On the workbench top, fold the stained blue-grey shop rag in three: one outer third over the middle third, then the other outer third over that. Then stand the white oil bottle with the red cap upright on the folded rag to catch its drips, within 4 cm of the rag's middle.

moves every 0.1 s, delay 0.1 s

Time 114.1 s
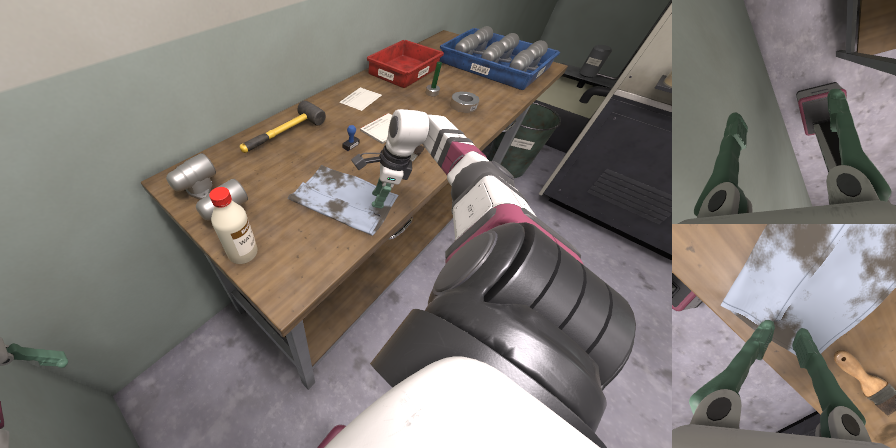C550 R528647394483598502511500599026e555583337 L371644283500600500569500572100e418593243

R503499504501508502509
R506499506502514503500
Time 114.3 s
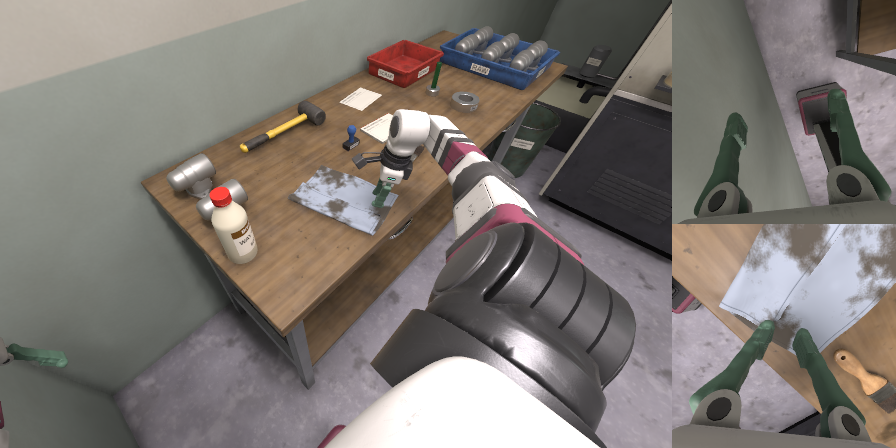C550 R528646395482598504517499599026e556583337 L371644283500600500569500572100e418593244

R508500509503520504511
R509500510504523505500
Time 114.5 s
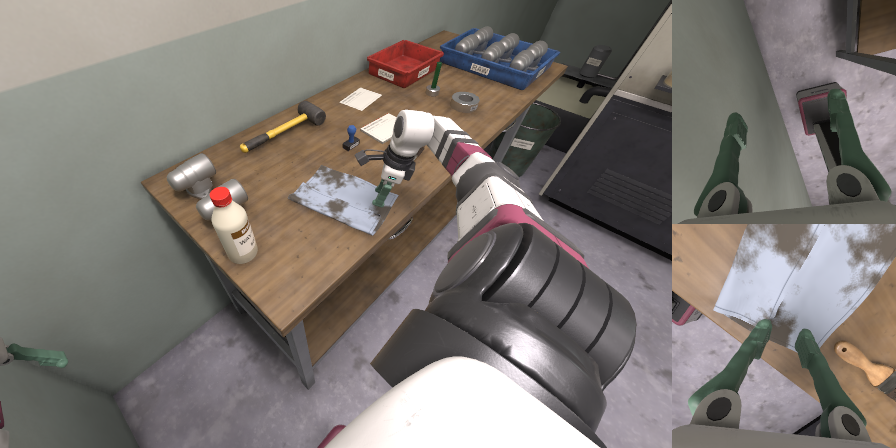C550 R529646397480598507527498596036e557583337 L371644283500600500569500572100e418593244

R510499511504524505500
R510499511504524505500
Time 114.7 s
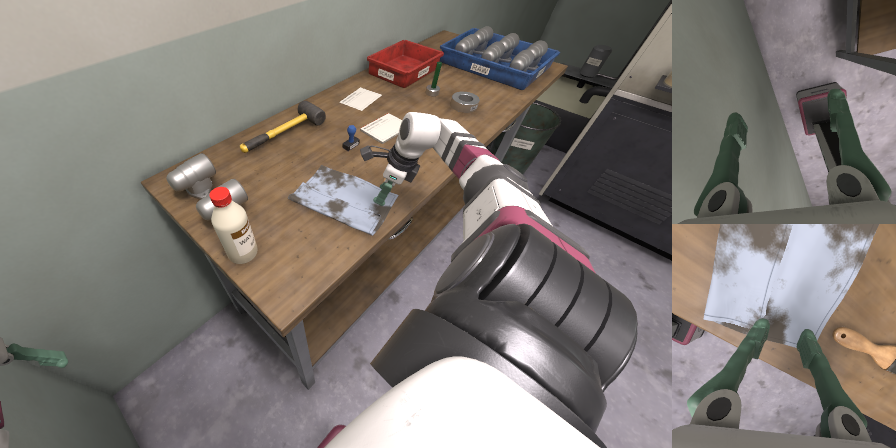C550 R531646399478597514544497590037e560583335 L371644283500600500569500572100e417593244

R509499511504524505500
R510500511504524505500
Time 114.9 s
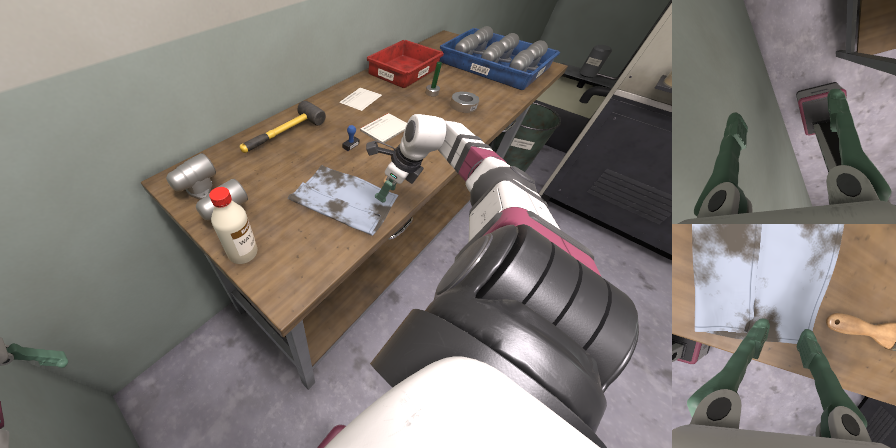C550 R534646401478595521560496580037e562583334 L371644283500600500569500572100e417593244

R510499511504524506500
R509499511504524505500
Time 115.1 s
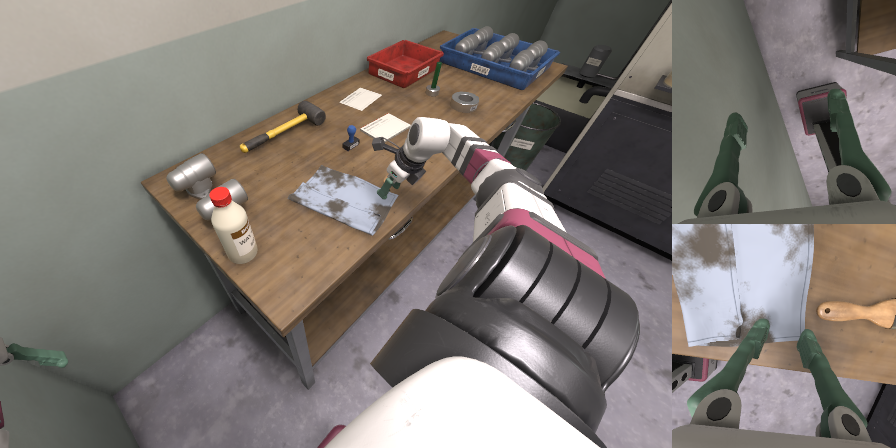C550 R536646405479593530577498563037e565583333 L371644283500600500569500572100e418593244

R509500510504522504500
R507500507503516504500
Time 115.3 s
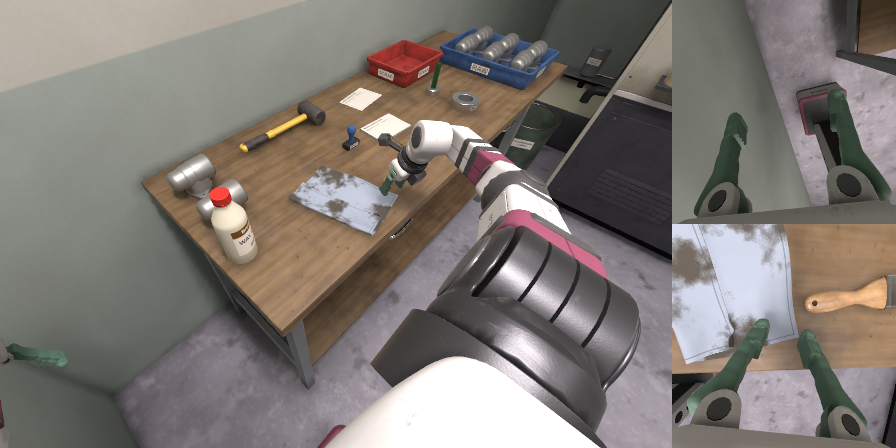C550 R538646406481592534585498552037e565583332 L371644283500600500569500572100e417593244

R505500504502510502500
R502499502501505501500
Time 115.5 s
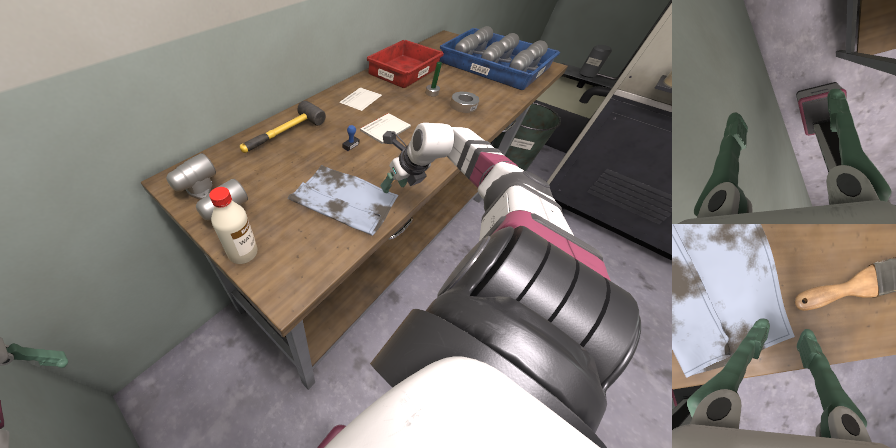C550 R539646408482591538590500543037e566583332 L371644283500600500569500572100e417593244

hold
hold
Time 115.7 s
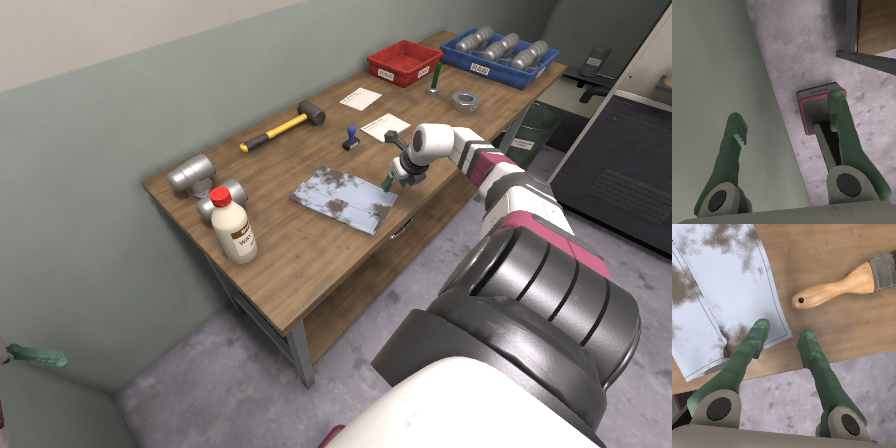C550 R540646408483590539592500540037e567583331 L371644283500600500569500572100e417593244

hold
R502504505500497500500
R504508509500494500500
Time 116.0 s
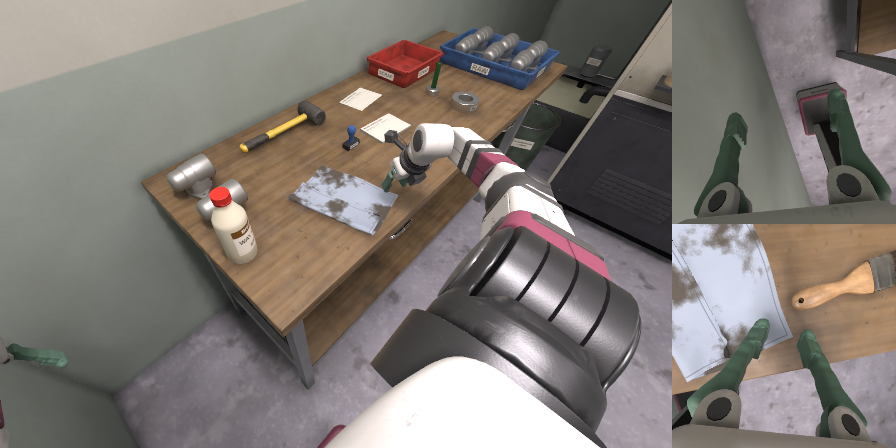C550 R540646408483590539592500540037e567583331 L371644283500600500569500572100e418593244

R504512509500494500500
R503515507500496499500
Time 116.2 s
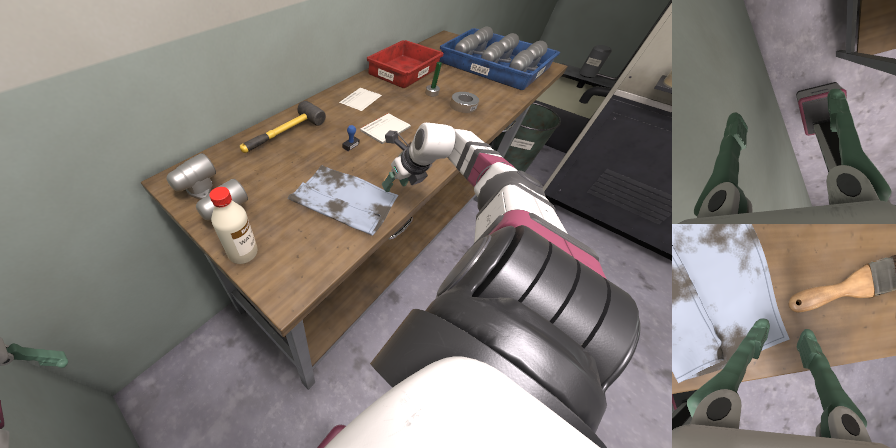C550 R540647410481590538590500544037e564584333 L371644283500600500569500572100e417593244

R501516503500498499500
R500515501
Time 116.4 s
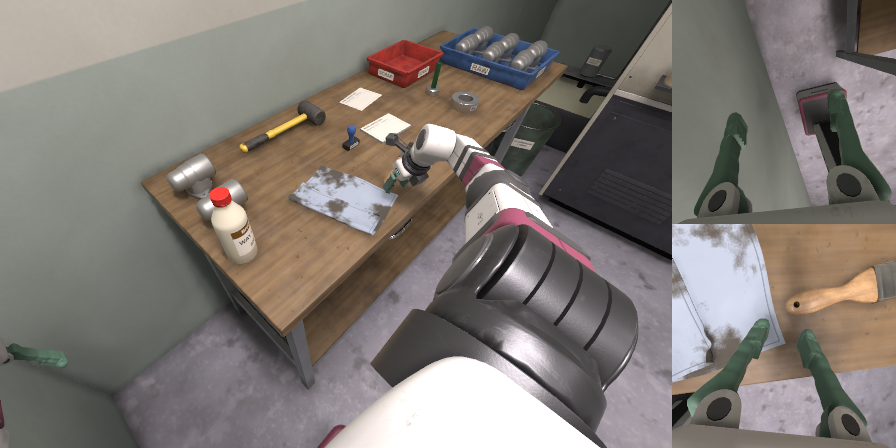C550 R541652412480591537588500548037e558585335 L371644283500600500569500572100e417593243

R500512500
R500508500500500500491
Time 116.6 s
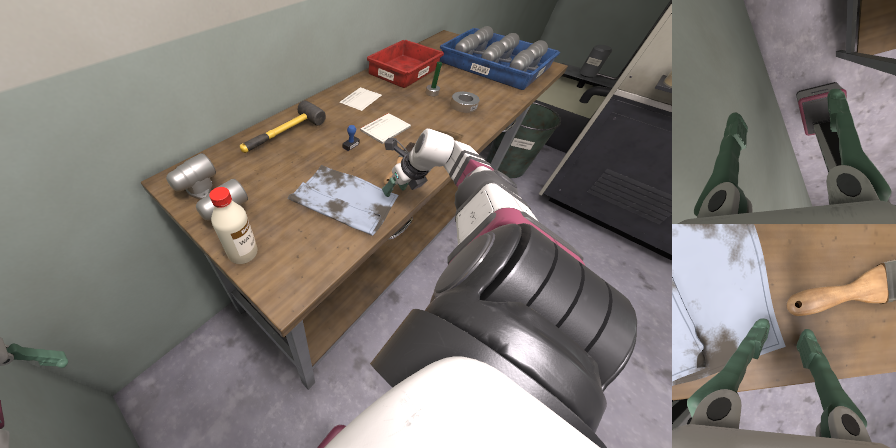C550 R541655412480591537588500548037e555586336 L371644283500600500569500572100e418593244

R498504498
R497505497500500500482
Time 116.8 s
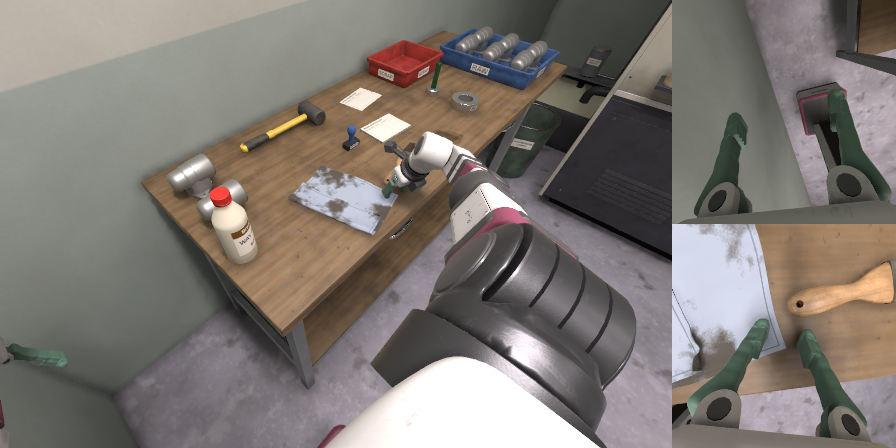C550 R541655413479591537588500548037e555586336 L371644284500600500569500572100e418593244

R496505498 L500500501
R496505497499500499475
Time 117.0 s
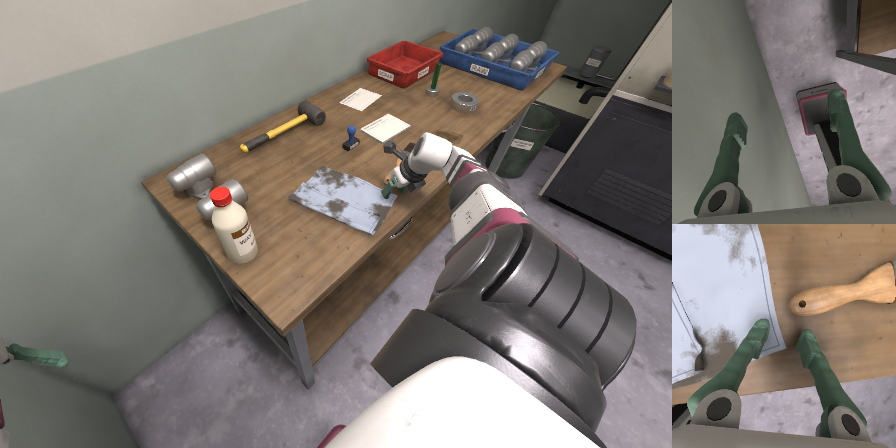C550 R540656412479590537588500548033e555587336 L371644284500600500569500572100e417593244

R496505497
R497505498500500500478
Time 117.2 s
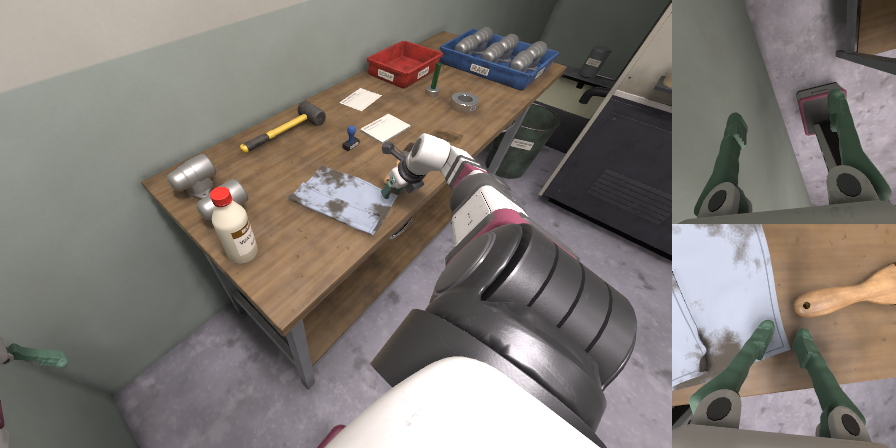C550 R539656412479591537588500548022e556587336 L371644284500600500569500572100e418593244

R497504498500500500500
R498504498
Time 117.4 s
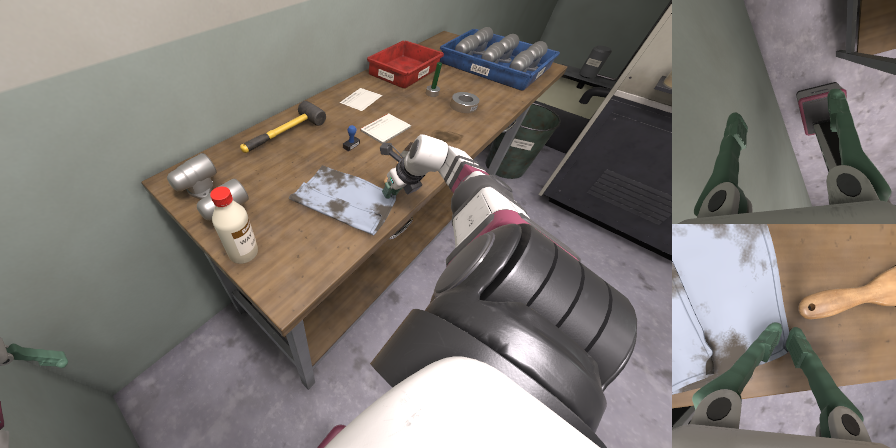C550 R538656411479590537588500548001e557588335 L371644283500600500569500572100e418593244

R498503498
hold
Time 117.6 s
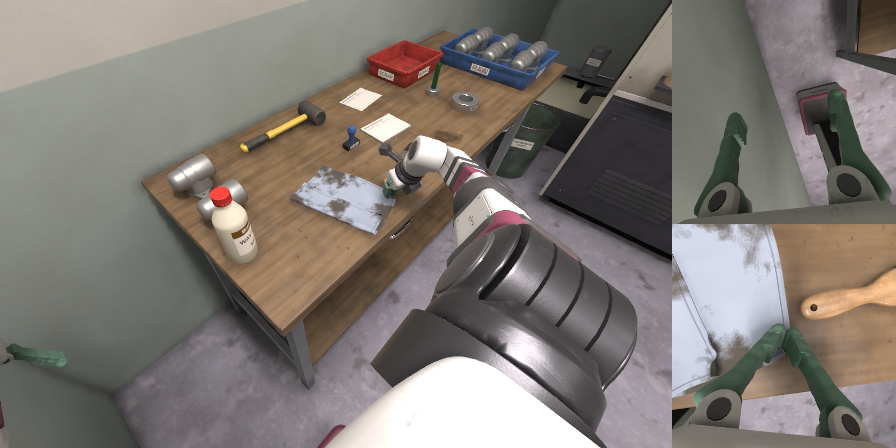C550 R537656411479590537588500548001e557588334 L371644283500600500569500572100e417593244

hold
R500503499
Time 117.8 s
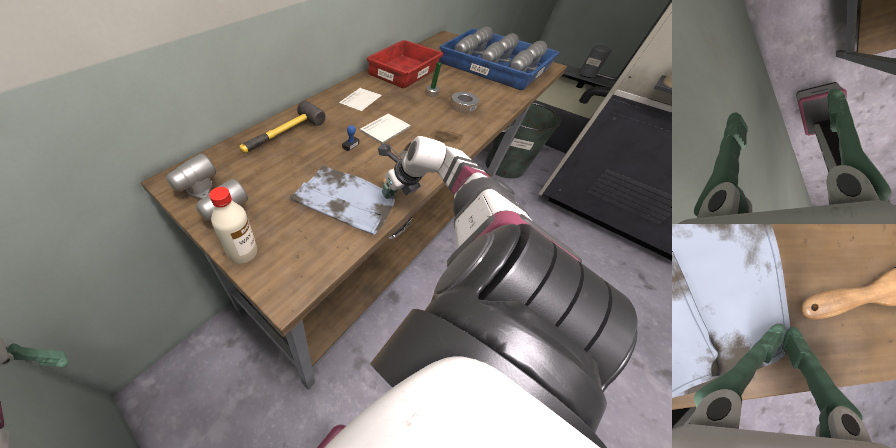C550 R537656411479590537588500548001e557588334 L371644283500600500569500572100e417593244

R499503499
R495499498
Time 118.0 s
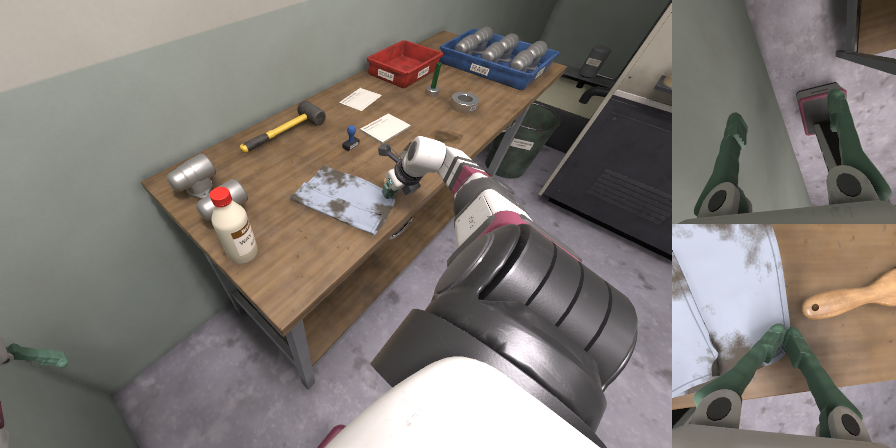C550 R537656410480590537588500548001e557588334 L371644283500600500569500572100e417593244

R489495497
R482488496
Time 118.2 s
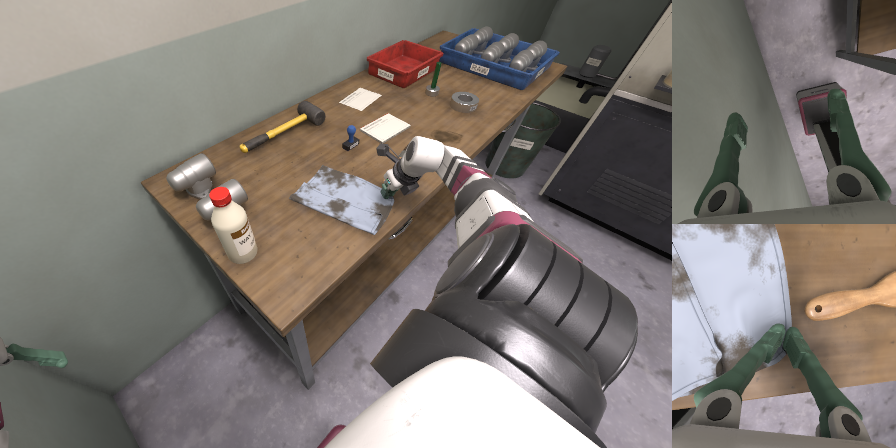C550 R536656410480591537588500548001e557588334 L371644283500600500569500572100e417593244

R476482495
R471483493
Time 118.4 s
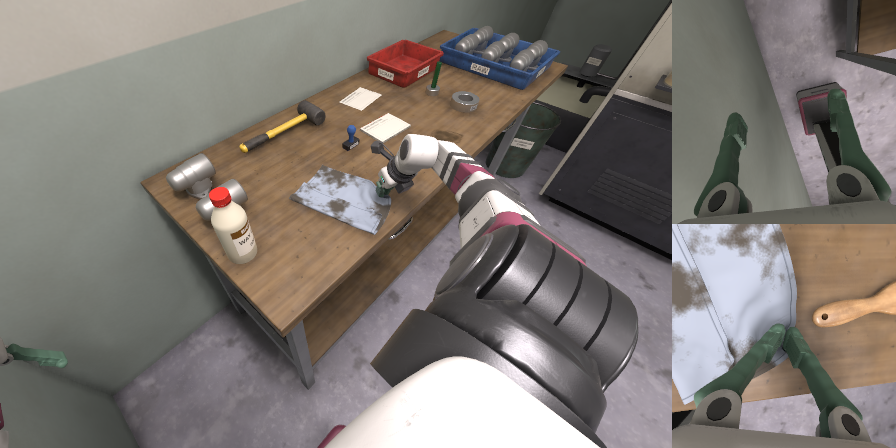C550 R531653409480591537588500548001e558588333 L371644283500600500569500572100e417593243

R468486491
R467489488
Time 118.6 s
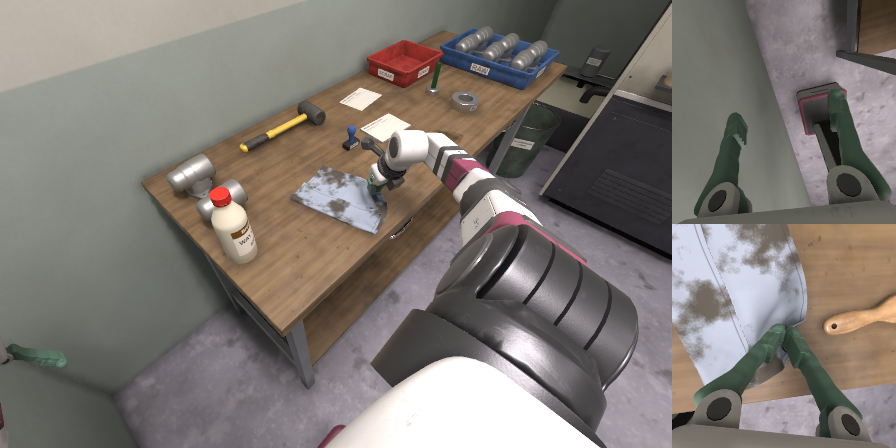C550 R524649407480591537588500548001e559587333 L371644283500600500569500572100e417593244

R468491484
R472493479
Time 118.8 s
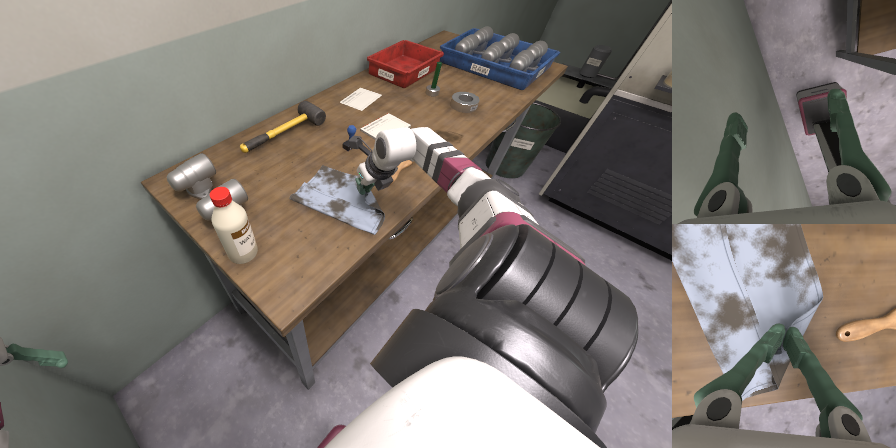C550 R515646403480591537588500548001e558589333 L371644283500600500569500572100e418593243

R477494473
R485495469
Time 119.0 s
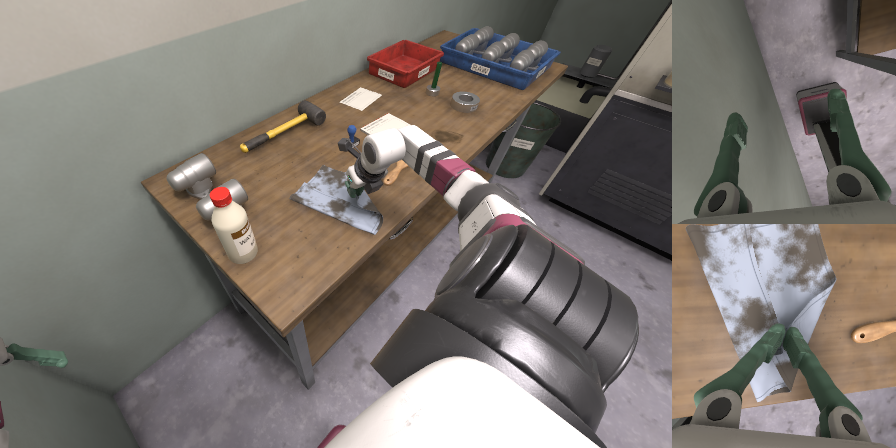C550 R510645397480591538588500548001e560590331 L371644283500600500569500572100e418593243

R492497466
R498499467
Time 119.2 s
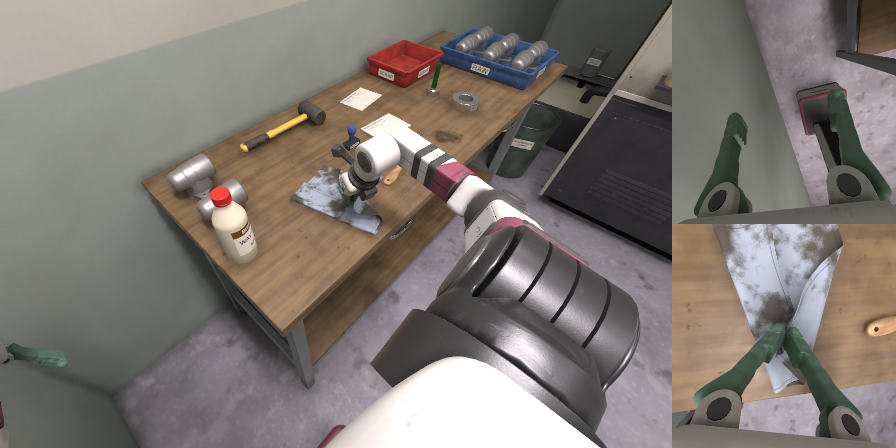C550 R508644390480590538588499548001e563591329 L371644283500600500569500572100e418593244

R502500470
R508501477
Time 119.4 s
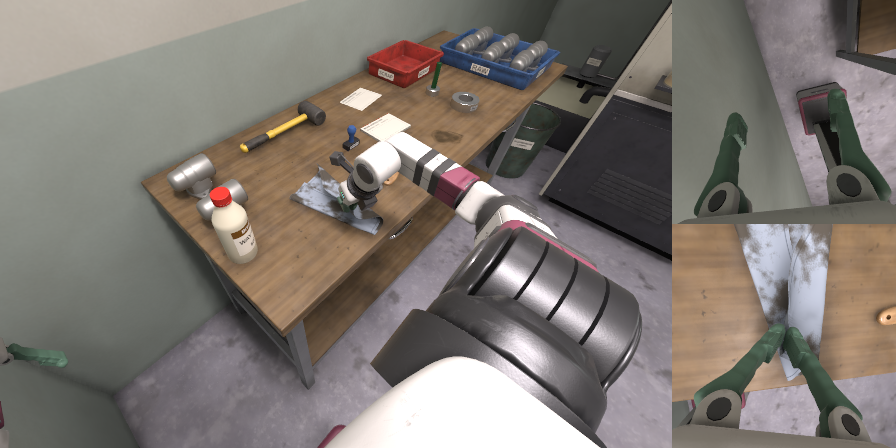C550 R508644385480590538588500548001e565591328 L371644283500600500569500572100e417593244

R513502485
R517502496
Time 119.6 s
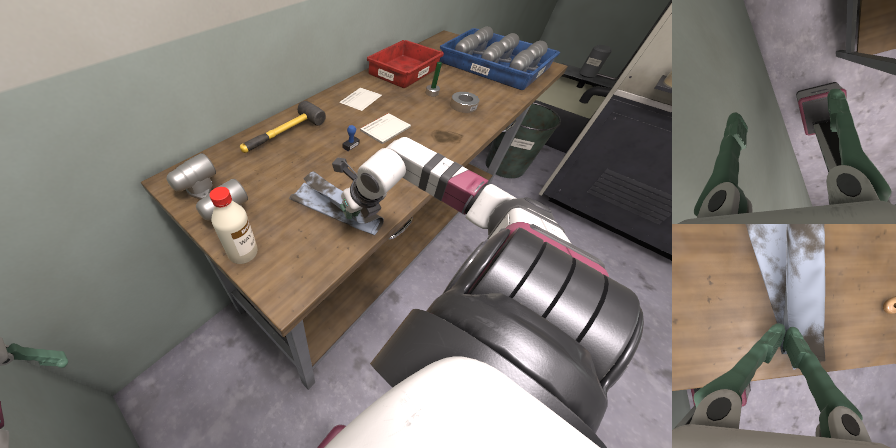C550 R511645380480590538588500548001e571590325 L371644283500600500569500572100e418593244

R518502505
R514503508
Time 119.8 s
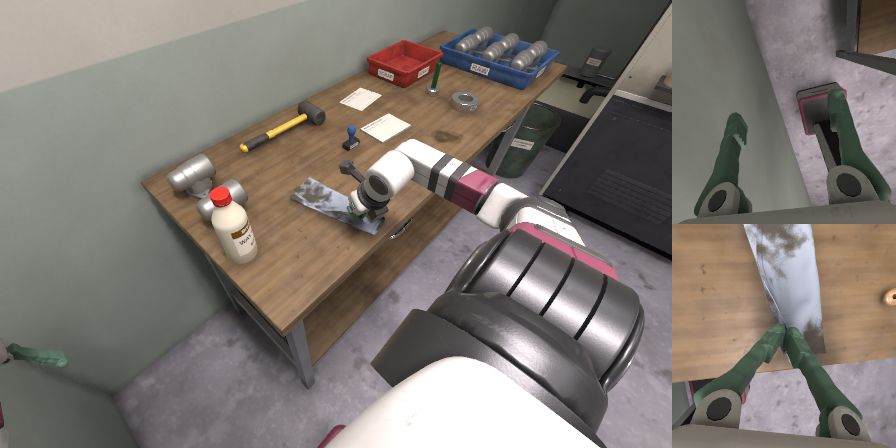C550 R514645380480591537588500548001e572588324 L371644283500600500569500572100e417593244

R509503508
R505501505
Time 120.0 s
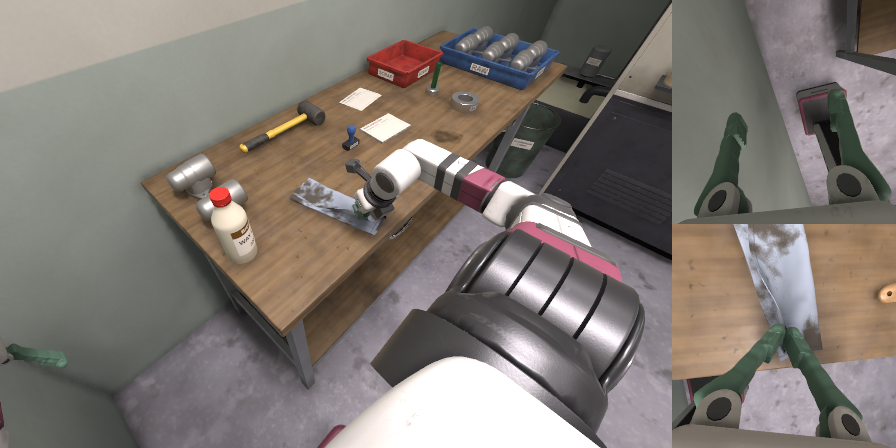C550 R517646382479591537588500548001e573587324 L371644283500600500569500572100e417593244

hold
hold
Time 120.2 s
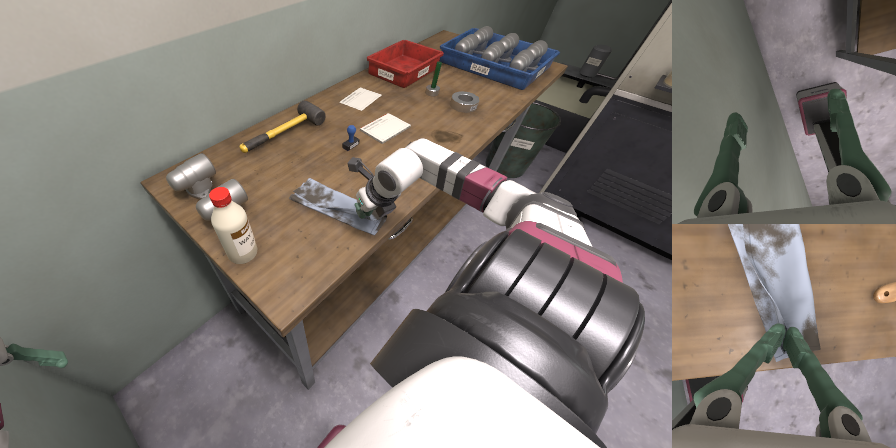C550 R517646383479591537588500548001e574587324 L371644283500600500569500572100e417593243

hold
R502502499
R504505498
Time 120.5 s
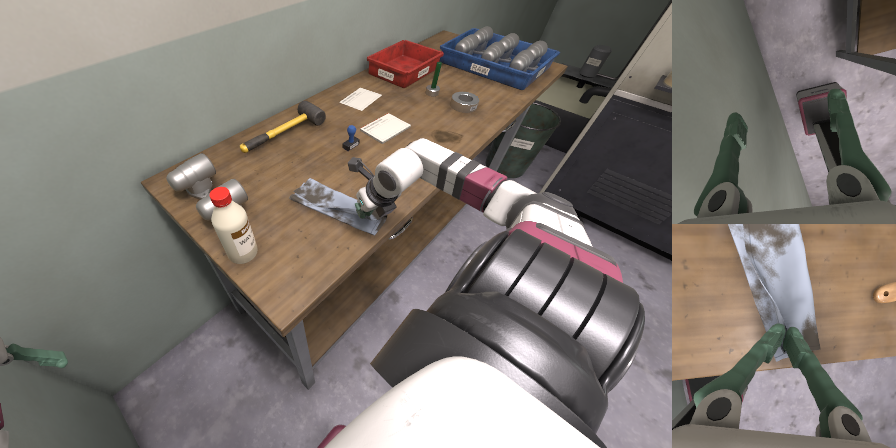C550 R518646383480591537588500548001e574587324 L371644283500600500569500572100e417593244

R506508497
R505510497
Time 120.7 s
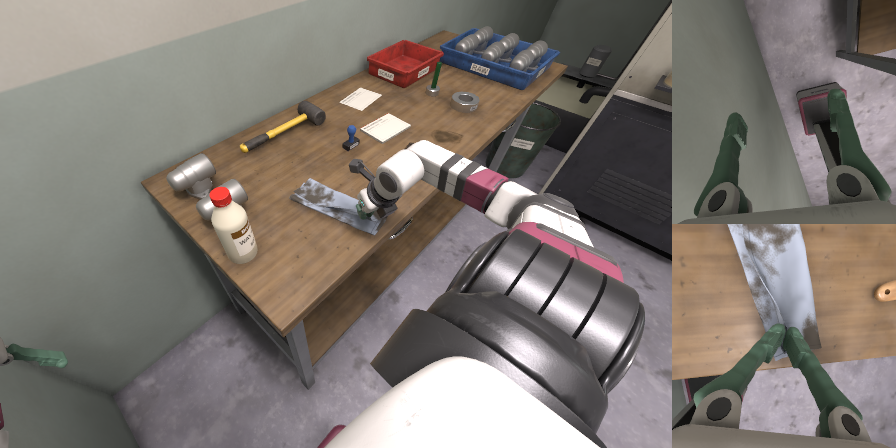C550 R519647382480591537588500548001e575587323 L371644283500600500569500572100e417593244

R503509499
R501506500500500500525
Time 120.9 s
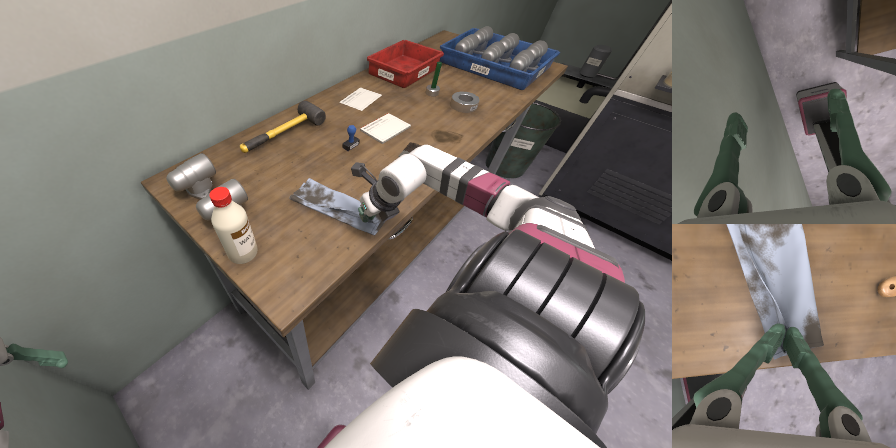C550 R520649382480591537588500548001e575588323 L371644283500600500569500572100e417593244

R500503500
hold
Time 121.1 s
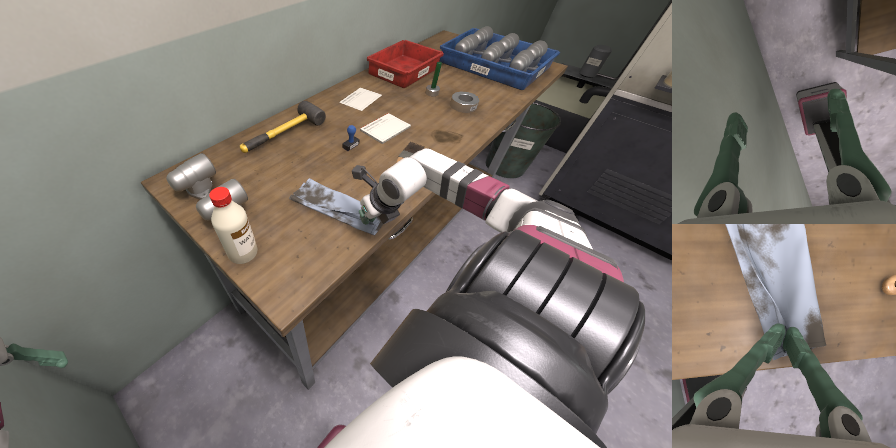C550 R520650382479591537588500548001e574589322 L371644283500600500569500572100e417593244

hold
hold
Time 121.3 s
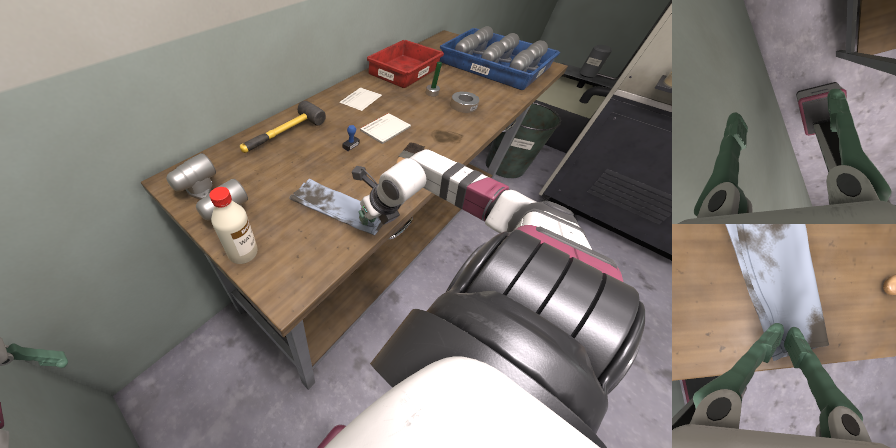C550 R520651382480591537588500548011e574589322 L371644283500600500569500572100e418593244

hold
hold
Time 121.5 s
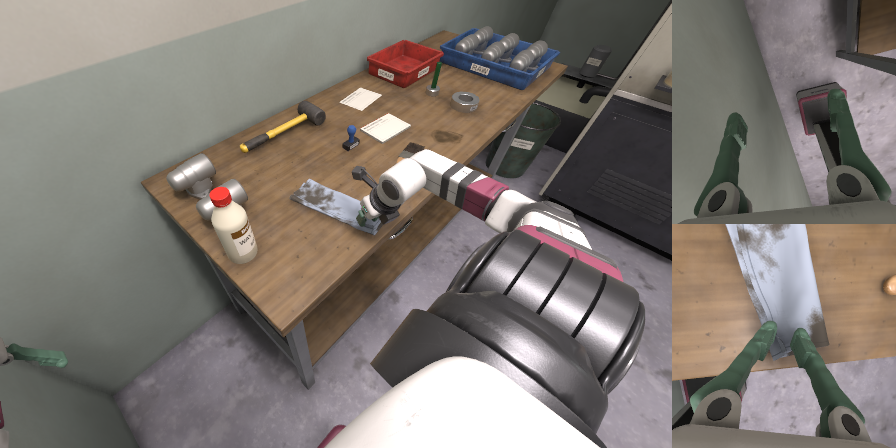C550 R520651382480591537588500548026e574589322 L371644283500600500569500572100e417593244

hold
R500500501
R496500506
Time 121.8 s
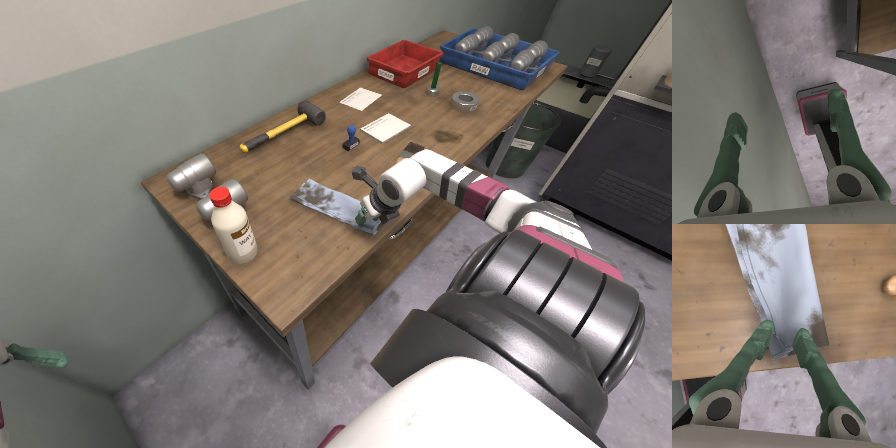C550 R520651382480591537588500548026e574589322 L371644283500600500569500572100e417593244

R491501511
R491504510
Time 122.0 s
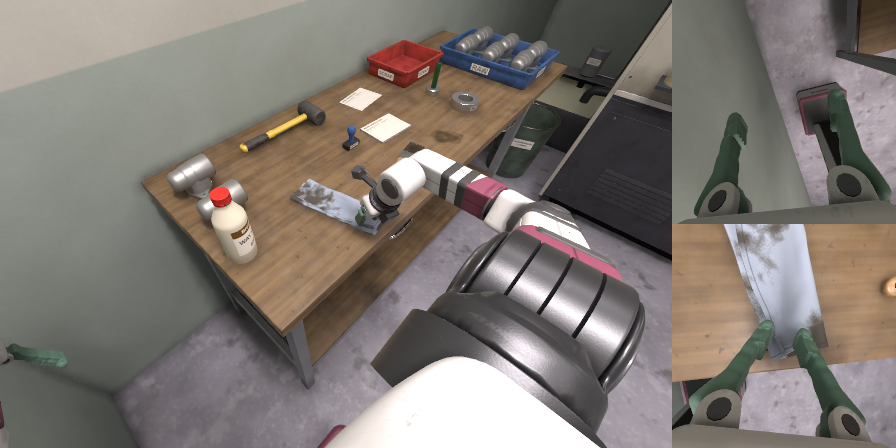C550 R518651384479591537588500548026e571590324 L371644283500600500569500572100e417593244

R492507504
R495505492
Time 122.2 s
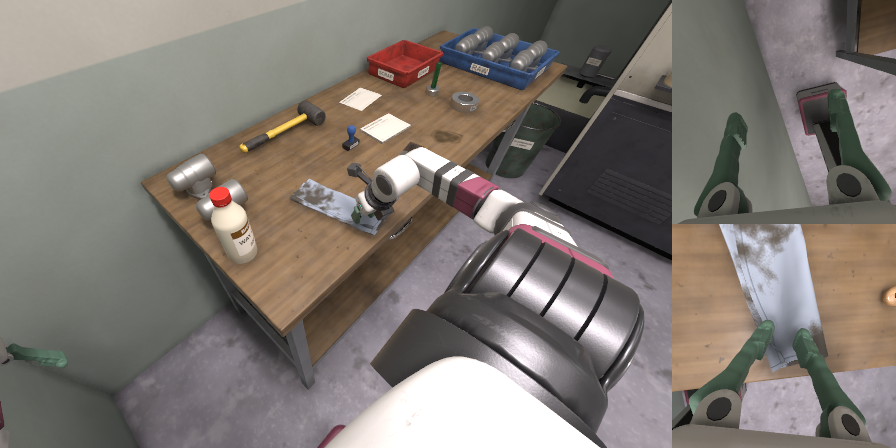C550 R517652386480591537588500548026e569592324 L371644283500600500569500572100e418593243

R498503481
R500501474
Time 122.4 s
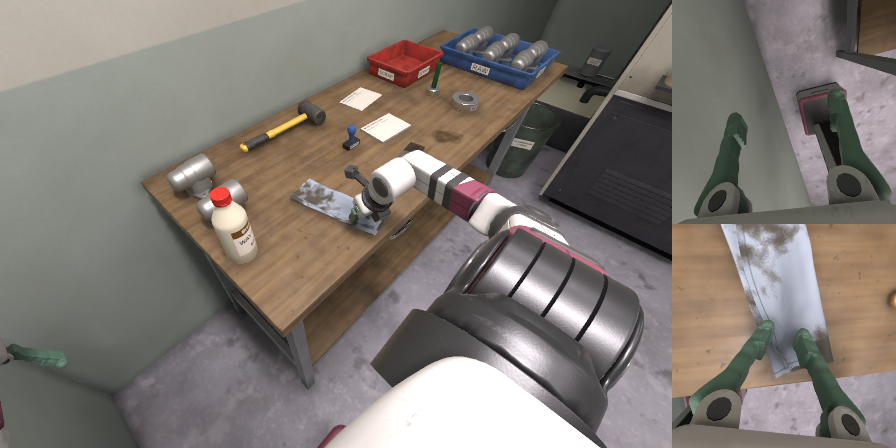C550 R516653383480591537588500548026e571593322 L371644283500600500569500572100e418593243

R500499474
R499491479
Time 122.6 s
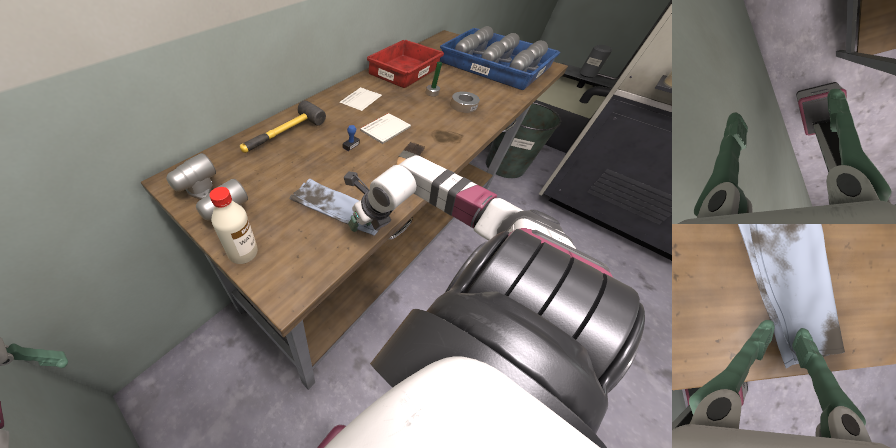C550 R516653379480591537588500548026e572593321 L371644283500600500569500572100e417593244

R499483484
R499479489
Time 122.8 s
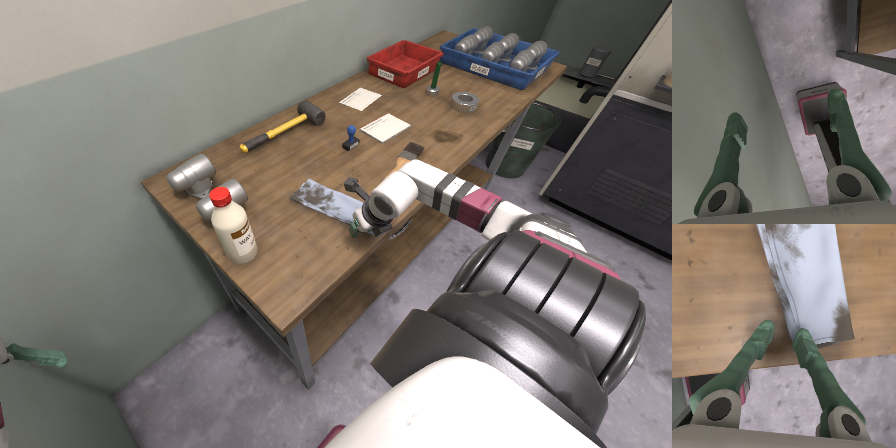C550 R515652374480590538588500548026e575591320 L371644283500600500569500572100e417593244

R500480493
R500488497
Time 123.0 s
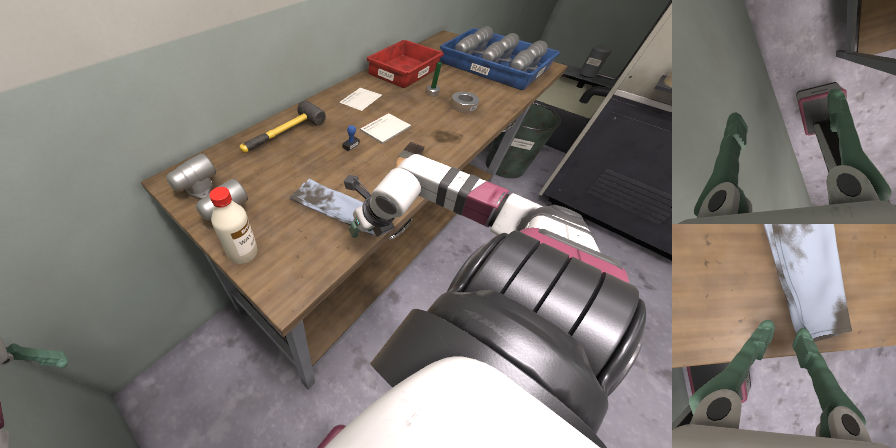C550 R515646371480590537588500548026e578586321 L371644283500600500569500572100e418593244

R500496499
hold
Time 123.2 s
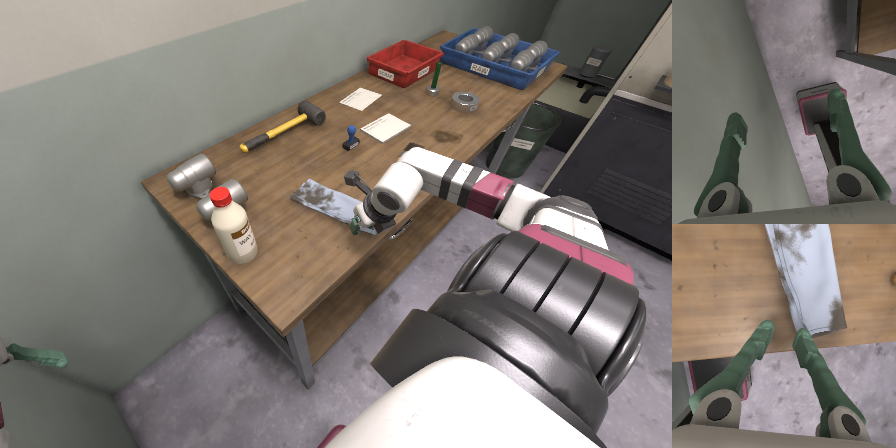C550 R515644370480591537588500548026e578585321 L371644283500600500569500572100e417593244

hold
R493498499501498501533
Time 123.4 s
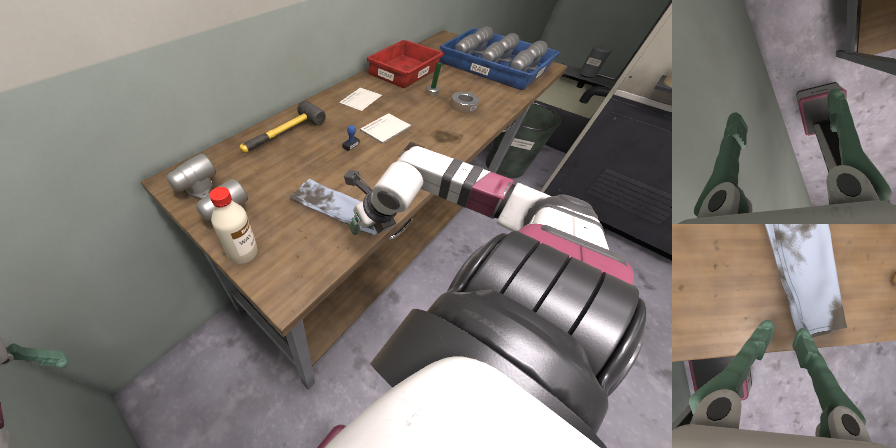C550 R515644370480591537588500548026e578585321 L371644283500600500569500572100e417593244

R485495496503495503540
R473491491505492505540
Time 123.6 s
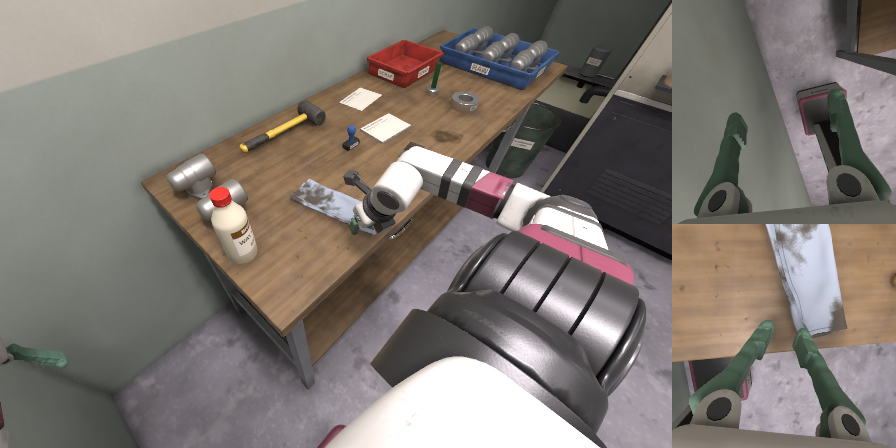C550 R513643370478590538586501550026e578586321 L371644283500600500569500572100e417593243

R463489488507489507540
R457487487508487509540
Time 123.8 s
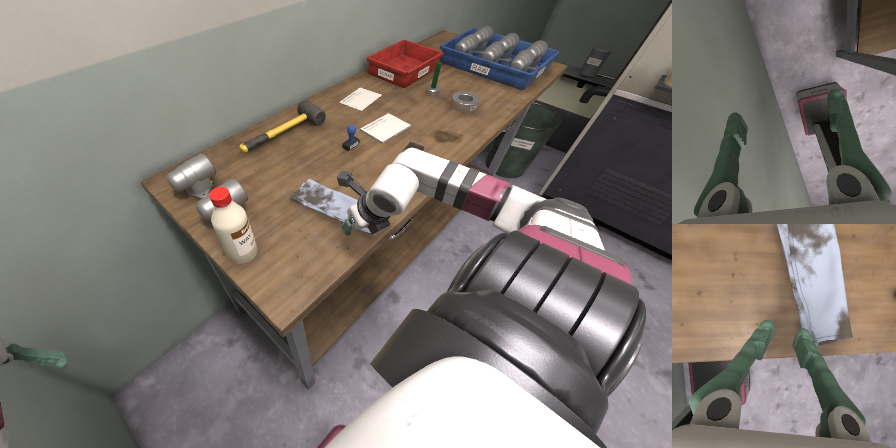C550 R508642368473588539584502554026e577587321 L371644283500600500569500572100e417593243

R454486486508486510540
R454485485509486509540
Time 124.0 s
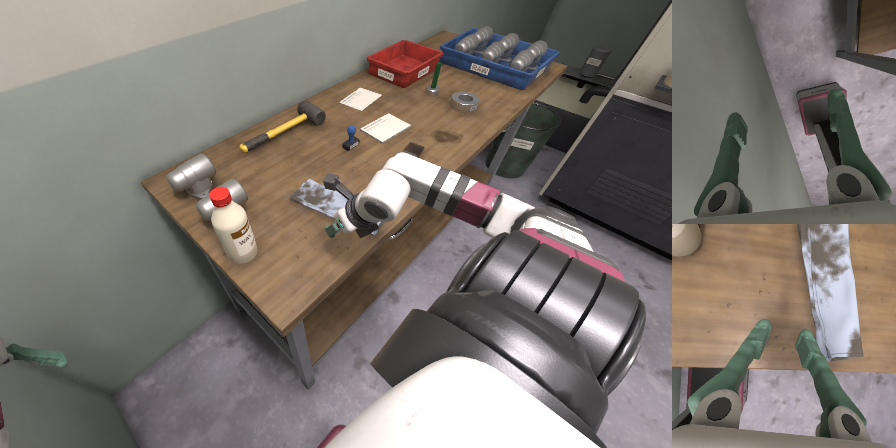C550 R496638365461582542576504565041e573593320 L371644283500600500569500572100e417593244

R455485485509486509540
R455486485508485509540
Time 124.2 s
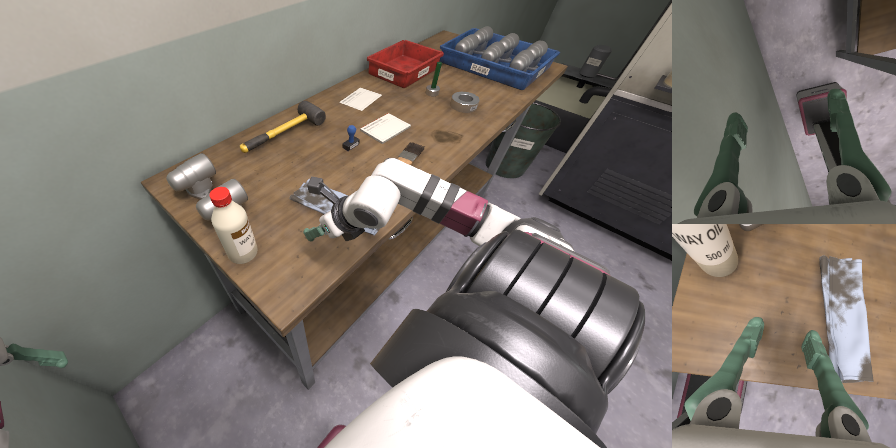C550 R486635361451576543568503573059e569598318 L371644283500600500569500572100e417593244

R455486486508485509536
R457486486508486509500
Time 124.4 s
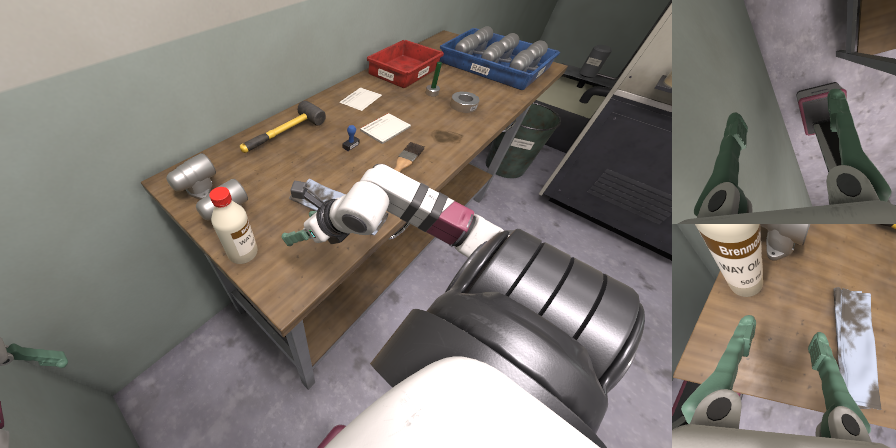C550 R476632358441570541559503581077e563604317 L371644283500600500569500572100e417593244

R461487487508488509500
R471490490506491507500
